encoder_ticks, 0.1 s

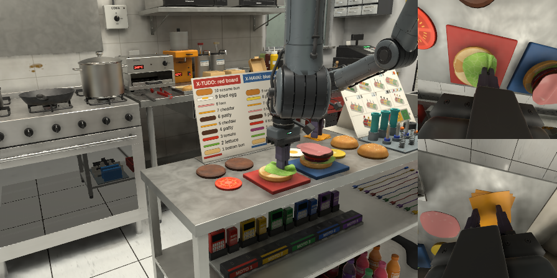R joints 20 8 6 51 -16 -71 -15, 514 -337 818, 0 0 -100, 37 -93 0, 39. L joints -12 10 -35 98 -7 -82 44, 276 69 850, 0 0 -100, 1 -100 0, 4. Torso joints 630. Base. Camera -453 735 1246, 83 -46 -30, -50 -87 -3
2278,2139,2117,2628,1861,1239,1881,39,1913,2159,1647,3160,1969,1114,2546,4,630,0,0,2048

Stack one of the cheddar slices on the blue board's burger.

2277,2139,2116,2624,1863,1243,1881,39,1912,2160,1651,3152,1968,1122,2544,36,630,0,0,2048
